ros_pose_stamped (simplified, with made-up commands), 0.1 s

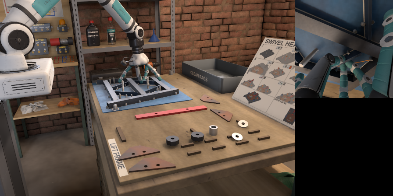R 596 269 41, 8 -3 -100, 54 84 2, 2, tips 0 -8 146, 112 -36 130, 6 8 146, -5 7 147, -110 -35 131. Base. Camera 245 -982 394, 27 90 -33, 95 -30 -4
pose: {position: {x: 0.5958, y: 0.2689, z: 0.0409}, orientation: {x: 0.281, y: 0.959, z: -0.002, w: 0.042}}
gripper: {position: 0.0018}
thumb: {thumb_x: 0.0000, thumb_y: -0.0080, thumb_z: 0.1456}
index: {index_x: 0.1117, index_y: -0.0362, index_z: 0.1297}
middle: {middle_x: 0.0058, middle_y: 0.0077, middle_z: 0.1463}
ring: {ring_x: -0.0054, ring_y: 0.0073, ring_z: 0.1469}
little: {little_x: -0.1096, little_y: -0.0355, little_z: 0.1306}
base: {forward: 0.0000, left: 0.0000, turn_left: 0.000}

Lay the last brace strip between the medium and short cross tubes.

pose: {position: {x: 0.5956, y: 0.2692, z: 0.0373}, orientation: {x: 0.282, y: 0.959, z: -0.003, w: 0.042}}
gripper: {position: 0.0202}
thumb: {thumb_x: 0.0000, thumb_y: 0.0180, thumb_z: 0.1256}
index: {index_x: 0.1118, index_y: -0.0358, index_z: 0.1297}
middle: {middle_x: -0.0093, middle_y: -0.0127, middle_z: 0.1278}
ring: {ring_x: 0.0111, ring_y: -0.0166, ring_z: 0.1244}
little: {little_x: -0.1116, little_y: -0.0362, little_z: 0.1293}
base: {forward: -0.0001, left: 0.0001, turn_left: 0.000}
